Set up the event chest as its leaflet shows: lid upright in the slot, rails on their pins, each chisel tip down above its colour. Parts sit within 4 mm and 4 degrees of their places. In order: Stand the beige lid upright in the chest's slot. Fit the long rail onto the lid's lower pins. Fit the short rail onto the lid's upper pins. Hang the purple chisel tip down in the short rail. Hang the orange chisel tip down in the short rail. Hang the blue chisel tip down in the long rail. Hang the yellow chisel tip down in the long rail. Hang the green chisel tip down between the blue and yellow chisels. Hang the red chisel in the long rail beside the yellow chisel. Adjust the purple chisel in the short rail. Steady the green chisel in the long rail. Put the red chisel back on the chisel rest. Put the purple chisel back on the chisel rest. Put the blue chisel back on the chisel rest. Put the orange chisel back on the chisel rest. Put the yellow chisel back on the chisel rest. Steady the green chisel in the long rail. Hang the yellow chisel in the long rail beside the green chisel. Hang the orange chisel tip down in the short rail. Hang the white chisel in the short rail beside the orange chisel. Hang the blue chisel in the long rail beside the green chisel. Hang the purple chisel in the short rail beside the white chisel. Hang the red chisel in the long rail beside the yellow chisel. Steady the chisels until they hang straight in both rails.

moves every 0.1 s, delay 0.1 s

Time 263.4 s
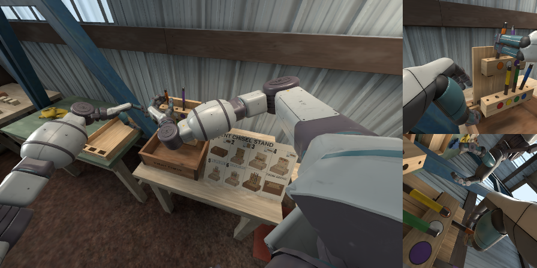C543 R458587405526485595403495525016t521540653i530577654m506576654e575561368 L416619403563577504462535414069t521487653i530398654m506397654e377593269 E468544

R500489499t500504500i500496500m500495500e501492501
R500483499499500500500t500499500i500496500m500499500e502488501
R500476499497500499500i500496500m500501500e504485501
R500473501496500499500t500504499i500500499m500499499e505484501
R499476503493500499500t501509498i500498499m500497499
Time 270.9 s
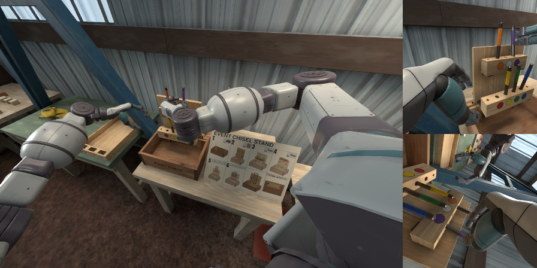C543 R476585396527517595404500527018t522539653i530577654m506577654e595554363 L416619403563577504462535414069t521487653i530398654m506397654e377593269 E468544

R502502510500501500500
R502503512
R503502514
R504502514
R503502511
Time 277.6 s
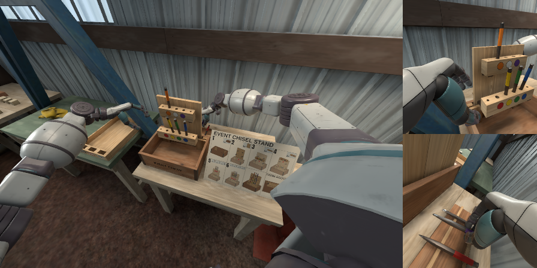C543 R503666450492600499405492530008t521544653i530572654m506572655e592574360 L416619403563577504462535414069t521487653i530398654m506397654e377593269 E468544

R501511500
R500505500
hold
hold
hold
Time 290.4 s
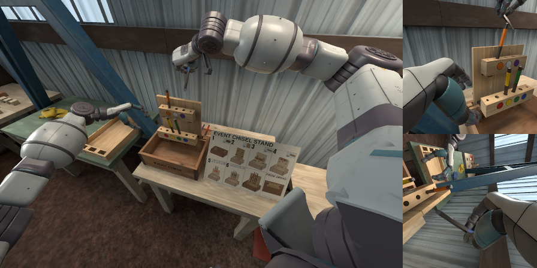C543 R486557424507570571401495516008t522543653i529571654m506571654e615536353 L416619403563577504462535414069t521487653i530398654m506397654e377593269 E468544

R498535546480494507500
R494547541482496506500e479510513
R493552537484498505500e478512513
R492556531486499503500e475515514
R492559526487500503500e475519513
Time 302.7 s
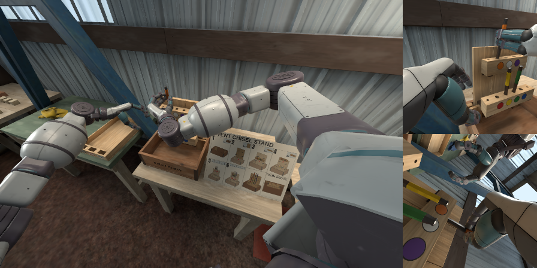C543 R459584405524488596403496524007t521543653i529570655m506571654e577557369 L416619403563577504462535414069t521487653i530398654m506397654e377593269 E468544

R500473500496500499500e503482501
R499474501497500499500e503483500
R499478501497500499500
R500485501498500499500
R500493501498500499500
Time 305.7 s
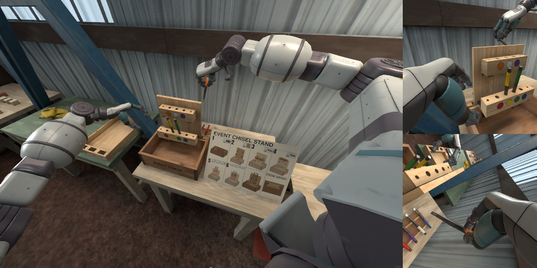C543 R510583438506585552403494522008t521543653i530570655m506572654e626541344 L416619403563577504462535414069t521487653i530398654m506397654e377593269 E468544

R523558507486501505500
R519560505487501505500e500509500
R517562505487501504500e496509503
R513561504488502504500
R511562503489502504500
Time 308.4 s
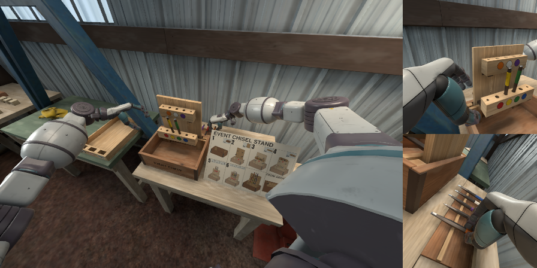C543 R526674442488599503407488536008t521543653i530570655m506572654e611572351 L416620403563577504462535414069t521487653i530398654m506397654e377593269 E468544

R500504500
R500503500
R500503499
R500499500
R500499500
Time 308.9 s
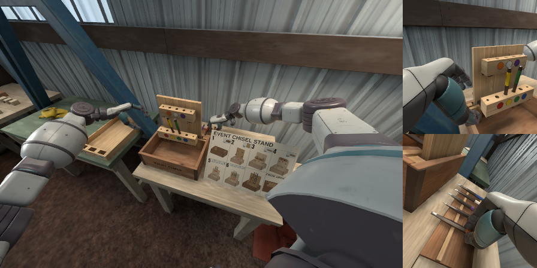C543 R525675442488599503408488536007t521543653i530570655m506571654e611573351 L416619404563577504462535414069t521487653i530398654m506397654e377593269 E468544

hold
hold
hold
Rt503510498
hold
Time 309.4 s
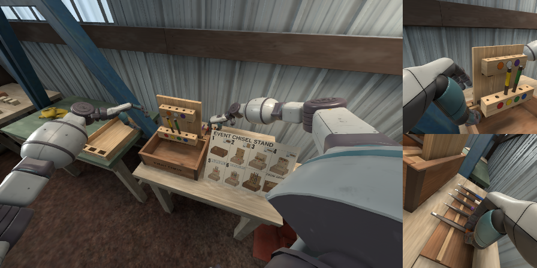C543 R525675442488599503407488536008t521543653i530570655m506572654e611572351 L416619403563577504462535414069t521487653i530398654m506397654e377593269 E468544

Re498491504
Re496485507
Re495483507
Re495485506
Re494486506
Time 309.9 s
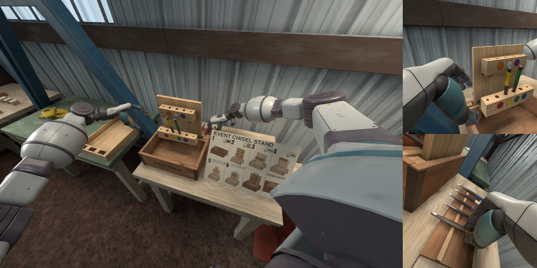C543 R526675442488599503407488536008t522542654i530570655m506571654e610568353 L416619403563577504462535414069t521487653i530398654m506397654e377593269 E468544

R500500500e494486506
R500499500e494486506
Re494486506
Re493486506
Re493487506
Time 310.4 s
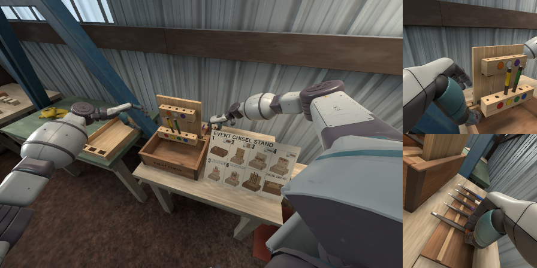C543 R525675442488599503408487536008t522542654i530570655m506571654e607561356 L416619403563577504462535414069t521487653i530398654m506397654e377593269 E468544

hold
R500500500500500499500
hold
hold
hold
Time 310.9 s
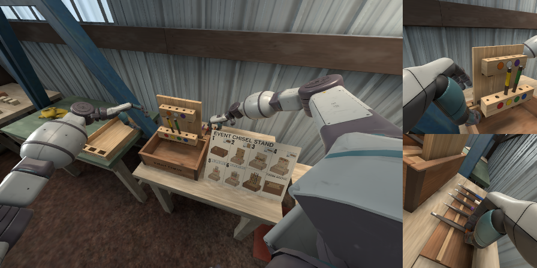C543 R526675442488599503407488536008t522542654i530570655m506571654e605557358 L416619403563577504462535414069t521487653i530398654m506397654e377593269 E468544

Rt502508498i499494498m500499500
Rt501503499i500498499
Rt500499500i500501500m500500499
Rm500501500
Rt500499500i500501500
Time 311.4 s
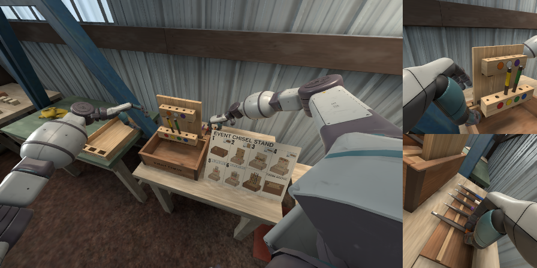C543 R526675442489599503407488536010t521541654i530571655m506572654e605557358 L416619403563577504462535414069t521487653i530398654m506397654e377593269 E468544

Rm500502500
Rt500497500i500503500m500503500
Rt500495500i500508500m500507500
Rm500505500
Rt500498499i500504499
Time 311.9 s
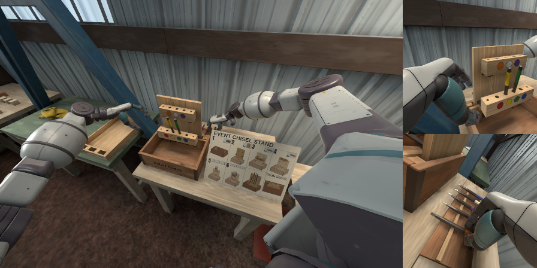C543 R526675442488599503407488536020t521537654i530577655m506578654e605557358 L416619403563577504462535414069t521487653i530398654m506397654e377593269 E468544

Rt500501499
hold
Rt500501500
R500498500
R500495500
R500487500500500501500e508499496
R499480500501499501500e513498493
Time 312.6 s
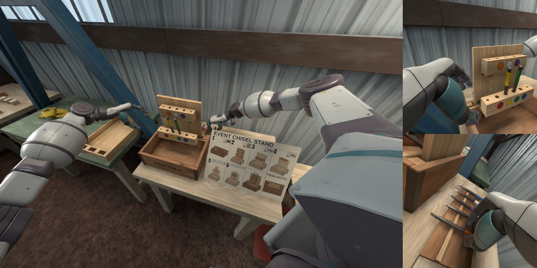C543 R526674442488599503407488536021t521537653i530579654m506579654e605557358 L416619403563577504462535414069t521487653i530398654m506397654e377593269 E468544

R500469500504497501500e520497489
R499459499507495502500t500501500m500498500e525495485
R499447498511492503500m500499500
R498442497515489503500t500505499i500498500m500499500
R496440495517487502500t500501500
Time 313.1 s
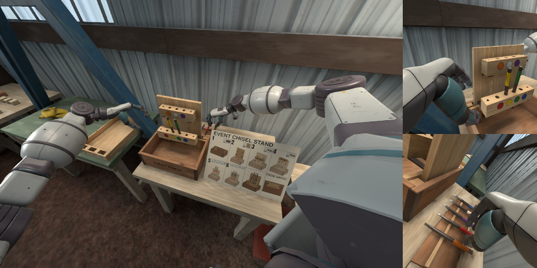C543 R525657442485598512406482528020t521538653i530579654m506578654e615555352 L416619404563577504462536414069t521487653i530398654m506397654e377593269 E468544

R493439495519486502500t500502500i499500500m500499500
R489438495520486502500t500499500e522485484
R487440494520487501500t500499500i500500501
R483441493521487500500
R480442491521488499500i500499500
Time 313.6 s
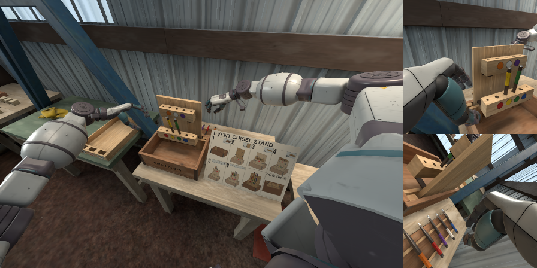C543 R520625441477589540403476498018t521539653i529578655m506577654e628547343 L416620403563577504462535414069t521487653i530398654m506397654e377593269 E468544

R475445489522488498500
R471448487523489498500e504490496
R465452485523489497500
R462455482523489497500
R460462477523489496500
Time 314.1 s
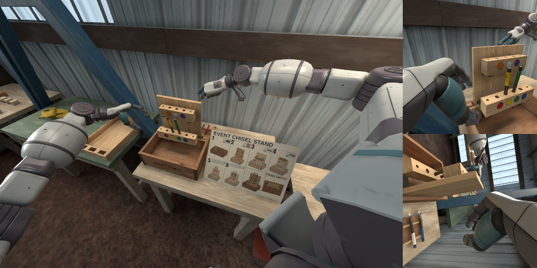C543 R507597437469568566405486471018t521539653i529577655m506577654e631543340 L416619404563577504462535414069t521487653i530398654m506397654e377593270 E468544

R458465475523489496500
R456467471523488495500e490490509
R456472467522488495500e489490510
R457477462521488495500e488492510
R457480460520488495500e486494511
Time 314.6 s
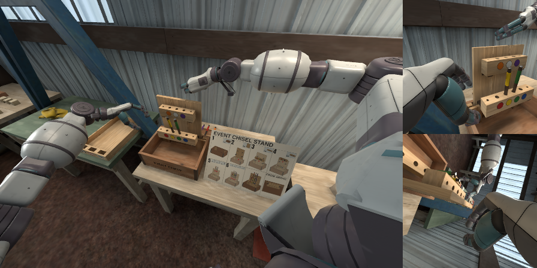C543 R485578424459541581413510451018t521539653i529577655m506577654e628538343 L416620403563577504462535414069t521487653i530398654m506397654e377593269 E468544

R459484457518490495500
R460490454515492495500
R462493452513497495500
R463494452511501496500
R466500452509506497500
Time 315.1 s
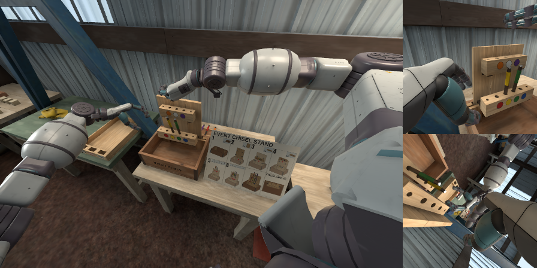C543 R463570402450521584423534446018t521539653i529577655m506577654e619538350 L416620404563577504462535414069t521487653i530398654m506397654e377593269 E468544

R470507455508511499500e459517525
R476517461507517503500e451525526
R481526470506521506500
R487539481505523508500
R492548491506524510500
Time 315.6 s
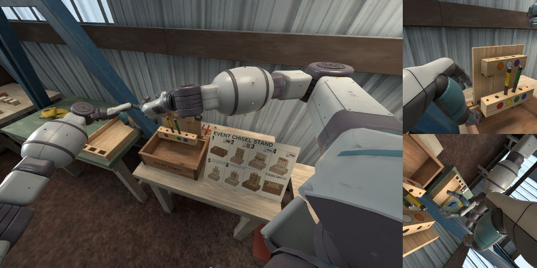C543 R450575382470510595414540469018t521539653i529577655m506577654e597549363 L416620404563577504462535414069t521487653i530398654m506397654e377593270 E468544

R498557500507524511500e449559507
R501562506507524511500e454559500
R504564511507523511500e461557494
R505563514508521511500e467553489
R506559515507518509500e473546488
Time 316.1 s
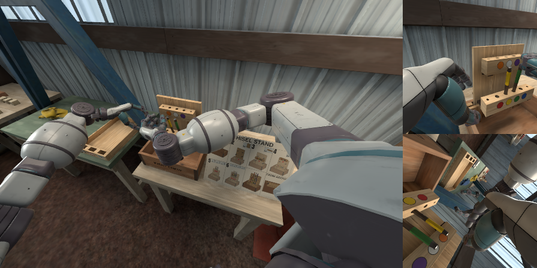C543 R451601382510498599403523510018t521539653i529577655m506577654e573577365 L416619403563577504462535414069t521487653i530398654m506397654e377593269 E468544

R506552515506515507500e478538489
R505538512505511505500e484526491
R503526509503507503500
R502514505
R502507502500501500500
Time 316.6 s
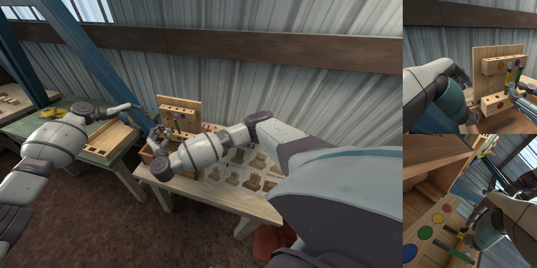C543 R454623388534491594406508534018t521539653i529577655m506577654e563594360 L416619404563577504462535414069t521487653i530398654m506397654e377593269 E468544

hold
hold
hold
hold
Re497496503
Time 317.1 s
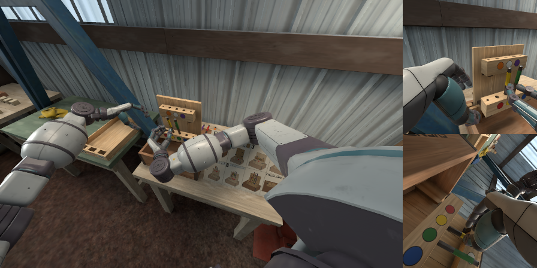C543 R454624388534491593407508535018t521539653i529577655m506577654e563595360 L416620404563577504462535414069t521487653i530398654m506397654e377593269 E468544

R499500500e493487507
R499500500e489480510
Re488476511
Re487477511
Re486477510
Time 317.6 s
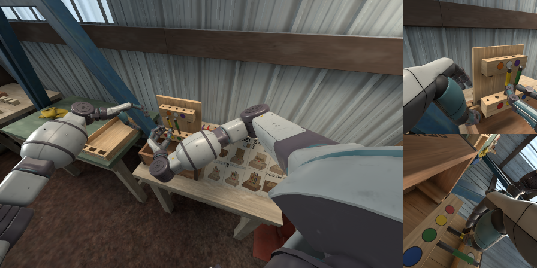C543 R454624388534490593407508535018t521539653i529577655m506577654e560588364 L416620404563577504462535414069t521487653i530398654m506397654e377593269 E468544

Re488481508
hold
hold
hold
hold
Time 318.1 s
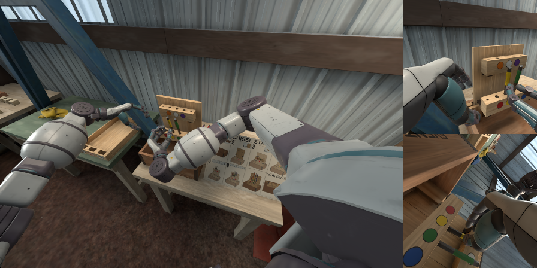C543 R454624388534491593407508535018t521539653i529577655m506577654e556581366 L416619403563577504462535414069t521487653i530398654m506397654e377593269 E468544

hold
R502501502
R503501504501500499500
R505501507
R506501508501501499500
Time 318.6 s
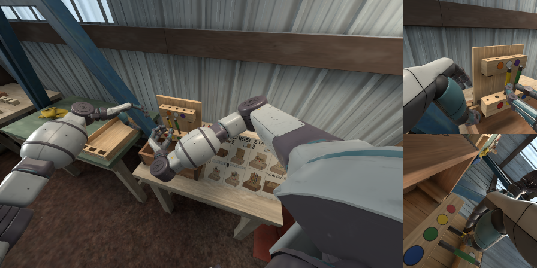C543 R455624389534490593407508535018t521539653i529577655m506577654e556580366 L416619403563577504462535414069t521487653i530398654m506397654e377593269 E468544

R506501510
R505501510
R504500510
R504499510e505493501
R504498509
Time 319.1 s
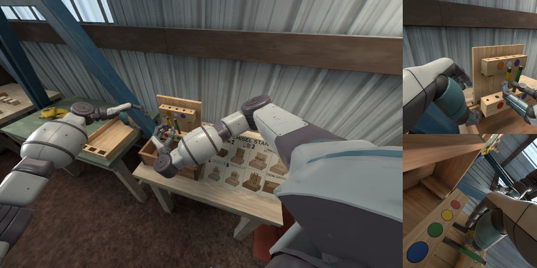C543 R458625394535489593407509536018t521539653i529577655m506577654e559580366 L416619403563577504462535414069t521487653i530398654m506397654e377593269 E468544

R503498506
R501501503
hold
hold
Rt500501500i500498500m500498500
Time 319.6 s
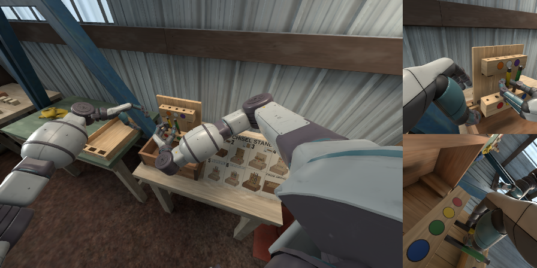C543 R459625397535489593407509536018t521539653i529577655m506577654e561578367 L416620404563577504462535414069t521487653i530398654m506397654e377593269 E468544

Rt500504500i500495500m500495500
hold
Rt500504500i500495500m500495500
Rt500504500i500495500m500495500
Rt500501500i500499500m500499500
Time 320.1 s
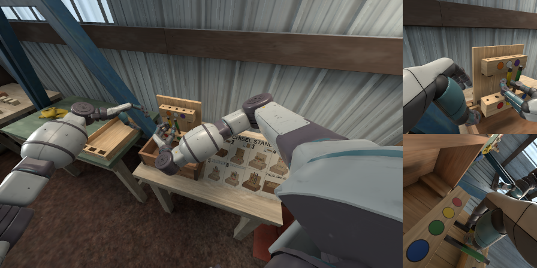C543 R459625397535489593407509536010t521542653i529572655m506572655e561578367 L416620404563577504462535414069t521487653i530398654m506397654e377593269 E468544

Rt501507498i500496498m500499499
Rt501513496i500493497m500498498
Rt501514496i500492497m500496498
R500498500t501514496i500491497m500495498
R500496499
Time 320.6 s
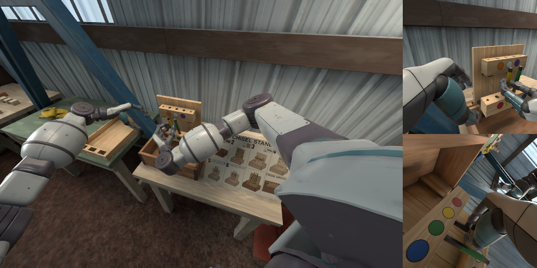C543 R459625397535489593407509536007t521544653i530571654m505571654e561578367 L416620404563577504462535414069t521487653i530398654m506397654e377593269 E468544

R500493499500500501500
R499489499m501495498
R498484498499500501500
R498479498
R498476498500500501500e501487504
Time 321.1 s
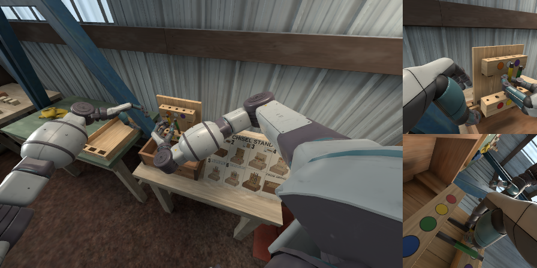C543 R458619396535491593407508536007t522544653i530571654m506571654e561577367 L416619404563577504462535414069t521487653i530398654m506397654e377593269 E468544

R498474499
R498476499
R498479499
R498486499
R499492499
